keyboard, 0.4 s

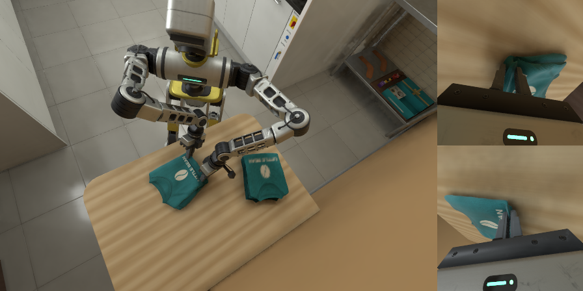R -21 941 366, -16 88 -45, 70 42 58, 5. L 55 942 263, -28 93 -24, -71 -37 -60, 21. Base. Camera 1768, 11 91 41, 99 -12 0

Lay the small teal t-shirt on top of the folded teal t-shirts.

R> x5 L> a3 f2 s2 i10 l11
